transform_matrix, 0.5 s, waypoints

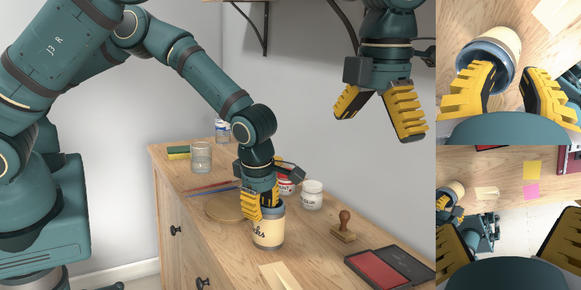R 597 -440 331, 0 0 -100, 0 -100 0, 87. L 531 -233 103, 17 8 -98, -89 -42 -19, 31. Camera 201 -810 481, 35 88 -34, 93 -37 -1
right matrix: 1.000 0.000 0.000 0.597 0.000 -1.000 0.000 -0.440 0.000 0.000 -1.000 0.331; gripper: 0.087
left matrix: 0.429 -0.887 0.173 0.531 -0.903 -0.420 0.085 -0.233 -0.003 -0.193 -0.981 0.103; gripper: 0.031

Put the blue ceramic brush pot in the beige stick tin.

left matrix: 0.429 -0.887 0.173 0.525 -0.903 -0.420 0.085 -0.236 -0.003 -0.193 -0.981 0.154; gripper: 0.040
